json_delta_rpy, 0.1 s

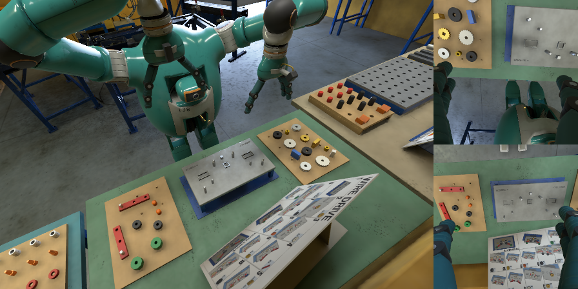R 356 -104 369, 0 0 -100, 0 100 0, 126, tips 0 -75 146, 12 74 147, -12 74 147. L 407 165 268, 0 0 -100, 0 -100 0, 126, tips 0 75 145, 12 -74 147, -12 -74 147. Base. Camera 809 -193 650, -62 26 -74, 46 89 -7

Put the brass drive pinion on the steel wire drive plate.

{"right": {"position": {"x": 3.3, "y": -8.2, "z": -8.1}, "rotation": {"roll": 0.0, "pitch": 0.0, "yaw": 0.3}, "grip": 0.93, "thumb": {"thumb_x": 0.0, "thumb_y": 6.0, "thumb_z": 0.0}, "index": {"index_x": 0.0, "index_y": -6.0, "index_z": 0.0}, "middle": {"middle_x": 0.0, "middle_y": -6.0, "middle_z": 0.0}}, "left": {"position": {"x": 0.6, "y": 7.1, "z": -6.5}, "rotation": {"roll": 0.0, "pitch": 0.0, "yaw": 4.5}, "grip": 0.94, "thumb": {"thumb_x": 0.0, "thumb_y": -6.0, "thumb_z": 0.0}, "index": {"index_x": 0.0, "index_y": 6.0, "index_z": 0.0}, "middle": {"middle_x": 0.0, "middle_y": 6.0, "middle_z": 0.0}}}
